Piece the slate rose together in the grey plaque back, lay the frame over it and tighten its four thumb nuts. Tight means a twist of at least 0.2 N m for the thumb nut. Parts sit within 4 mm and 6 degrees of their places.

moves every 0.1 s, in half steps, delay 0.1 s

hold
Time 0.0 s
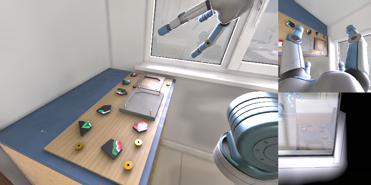C531 R535503355454550573578482561160t500407658i593500658m500593658r407500658e612504273

Ri503500499r497500499
Ri511500495r489500495
Ri518500490r482500490
Ri521500487r479500487
hold
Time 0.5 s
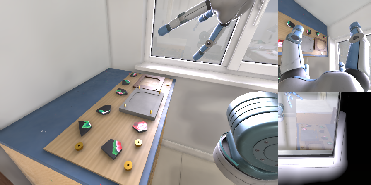C531 R535503355454550573578482561160t500407658i606500651m500593658r394500651e612504273

Ri512500491r488500491
Ri509500493r491500493
Ri507500494r493500494
hold
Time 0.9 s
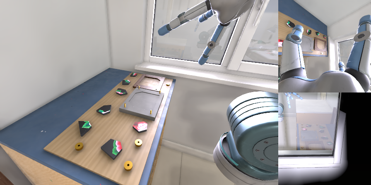C531 R535503355454550573578482561160t500407658i622500640m500593658r378500640e612504273

R496500500
R483502501502496495500
R461508502505490487500e483478501
R437516502506484480500e470466501
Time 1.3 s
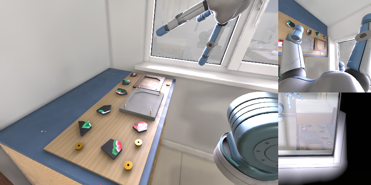C531 R531503355454551573575478563160t500407658i624500638m500593658r376500638e610501273

R411528499508478474500e458454504
R392544494508470470500e447448509
R377564486506464469500e438446513
R372584475501458469500e429446517
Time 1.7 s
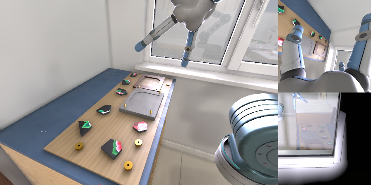C531 R509512354452558566554461574160t500407658i624500638m500593658r376500638e598490275

R373600463497456469500e423450520
R382614453492454473500e420458521
R397620442486456478500e422468522
R418614436483460481500e428474524
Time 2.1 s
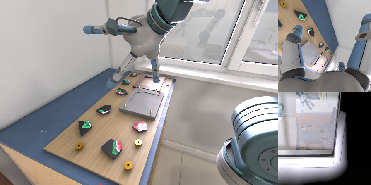C531 R487533346448569550524456587160t500407658i624500638m500593658r376500638e585482278

R439602438483466486500e437482522
R455584446483474492500e449488519
R470560459487482495500e463494515
R484534474492488497500
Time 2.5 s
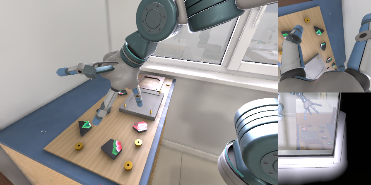C531 R474554332447580528500466594160t500407658i624500638m500593658r376500638e569478283

R495514489
hold
R500500500498500501500
R500500500
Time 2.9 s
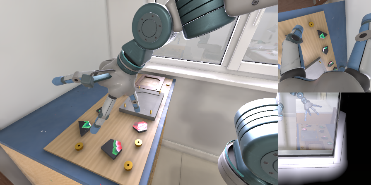C531 R473556331446580526497467594160t500407658i624500638m500593658r376500638e568478284

R499500503497502499500t500506500m500494500
R493508503490510498500t500512500m500488500
R482518508480524494500t500511500m500489500
R463534515466544487500t500511499m500489499
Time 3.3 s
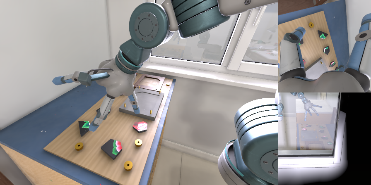C531 R471558332450583524505475597146t500418658i624500638m500583658r376500638e564477286

R447548520454562481500t500511500m500489500
R440558523450576477500t500511500m500489500
R439560525453584473500t500512500m500488500
R440560527460586470500t500511500m500489500
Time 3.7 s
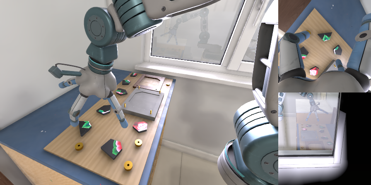C531 R462568335472595514546500589123t500430658i624500638m500572658r376500638e545480295

R441562525466582469500t500512500m500489500
R454562519478564475500t500512500m500489500
R469558514487546482500t500512500m500489500
R484542507494524492500t500512500m500488500
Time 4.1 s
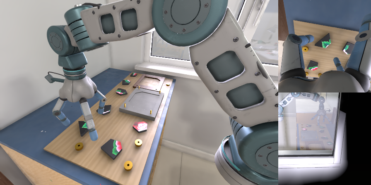C531 R452582340499600500587500549091t500447658i624500638m500557658r376500638e516501311

R492528501t500512500m500488500
R498512501t500512500m500488500
R500502500501500502500t500506500m500487500
Rt500505500m500494500
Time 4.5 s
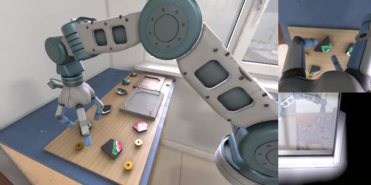C531 R451586340500600500589500546062t500461658i624500638m500542658r376500638e515503312

Rm500494500
R500500500t500505499i499500501m500494498r501500501
R500504500t500501500i500500501m500498500r500500501
R502508499m500499500
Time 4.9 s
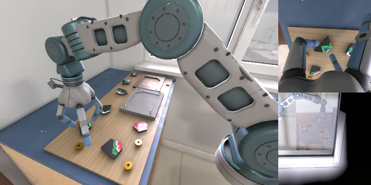C531 R451586340500600500589500546052t500465657i624500638m500536657r376500638e515503312

R504510498
R502510499
R500510500
R500512500
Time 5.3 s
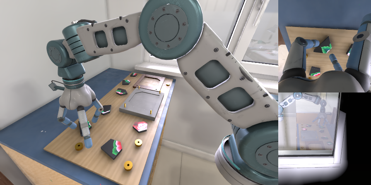C531 R451588340500600500589500546053t500464658i624500638m500536657r376500638e515503312

R502510499
R502510499
R500510500
R498510501
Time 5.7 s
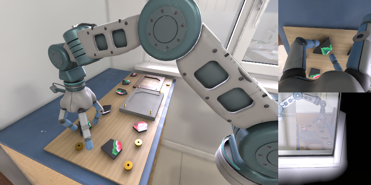C531 R451591340500600500589500546053t500464658i624500638m500536657r376500638e514504312

R499508498
R500506500
R500500500
hold
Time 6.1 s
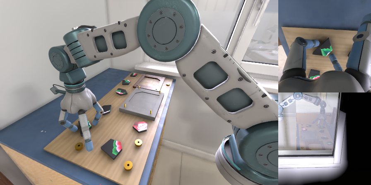C531 R451592340500600500589500546053t500464658i624500638m500536657r376500638e514504312

hold
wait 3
Rt500506500m500494500
R499500498502498499500t500512500m500488500
Rt500502499m500498499
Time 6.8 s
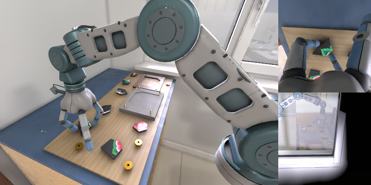C531 R451591340500600500589500546043t500470658i624500638m500531658r376500638e514504312

Rt500504498i498500502m500493498r502500502
Rt500503499i495500504r505500504
Rt500504499i494500505r506500505
R500500500i494500505r506500505
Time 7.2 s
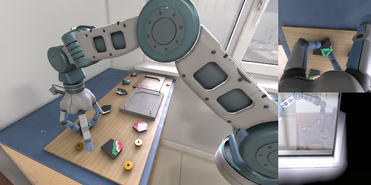C531 R451592339500600500588499547038t500472657i620500642m500529657r380500642e514504312

Ri493500505r507500505
Ri493500505r507500505
R500498500
R500488500i496500503r504500503
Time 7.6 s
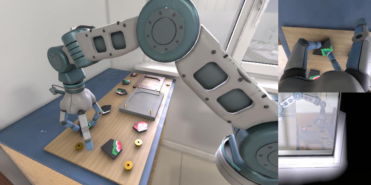C531 R451592339500600500588499547038t500472657i613500647m500529657r387500647e514504312

R503474501
R507456506500504500500
R516442515500508500500
R537448538500518500500
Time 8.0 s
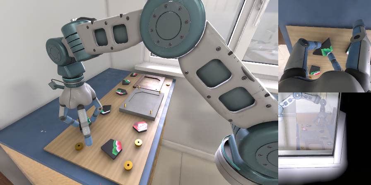C531 R452583341500600501590500544038t500472657i610500649m500529657r390500649e516501311

R562462560500530500500
R583476581500542500500
R592484590500546500500
R596492595500548500500
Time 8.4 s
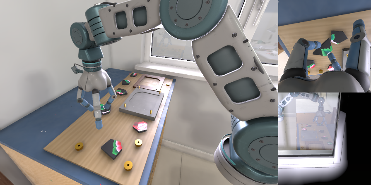C531 R466578354500600501597500522038t500472657i610500649m500529657r390500649e523495315

R598498594499548498500
R598504594499548498500
R596510590500548500500
R586516582500542500500
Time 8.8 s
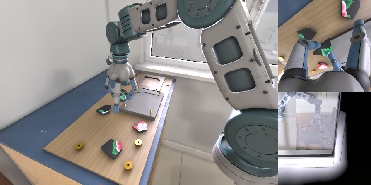C531 R486578374500600500599500487038t500472657i610500649m500529657r390500649e533492323

R571518569500534500500
R544520544499522498500
R523516521502512499500
R507510506502504499500
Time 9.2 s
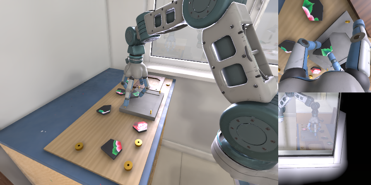C531 R499582386500600500594500466038t500472657i610500649m500529657r390500649e539492331

hold
hold
hold
hold
R498500501
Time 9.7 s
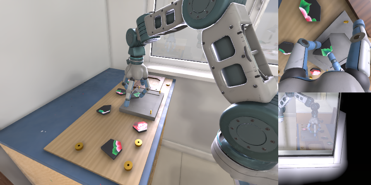C531 R499583386500600500594500465038t500472657i610500649m500529657r390500649e539492331

R500504500500498500500
R500506500
R500508500
R500508500
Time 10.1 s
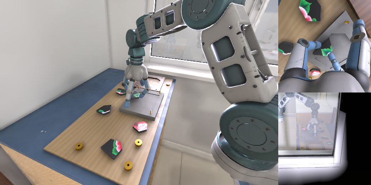C531 R499584387500600500594500466038t500472657i610500649m500529657r390500649e539493332

R500510500
R500508500
R500508500
hold
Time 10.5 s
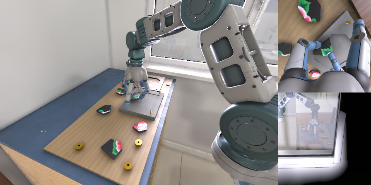C531 R499586387500600500594500466038t500472657i610500649m500529657r390500649e538493332

hold
hold
R500500500t500501500m500497499
Rt500499500m500499500
Rt500498500m500502500
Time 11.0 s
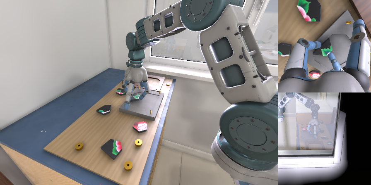C531 R499586387500600500594500466039t500471657i610500649m500529657r390500649e538493332

Rt500496500m500505500
R500490500t500490500i504500497m500511500r496500497
R501476502503496501500t500488500i509500493m500512500r491500493
R500460511510484507500i511500492r489500492
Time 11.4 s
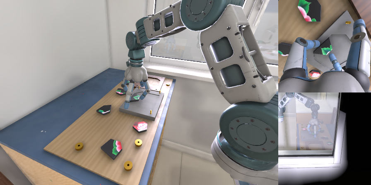C531 R499584387500600501594500467057t500462657i613500647m500538657r387500647e539493332

R499450522520468511500i509500493r491500493
R500450539535446515500i506500495r494500495
R500454553549430517500i503500497r497500497
R500458559560424512500i502500498r498500498
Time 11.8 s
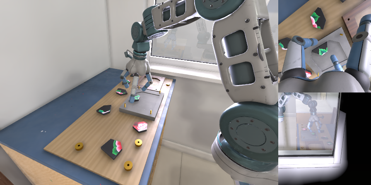C531 R499574395485596522599514504066t500458657i623500639m500542657r377500639e545486324

R500460562566422505500
R498462567561422494500
R498466578556422483500
R498472587546420470500
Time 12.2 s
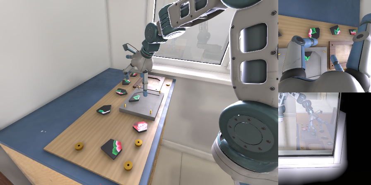C531 R498565410467582547579497561066t500458657i624500638m500542657r376500638e551483322

R495478590538418458500
R496480592532420455500
R495482586529426458500
R497486565524444470500
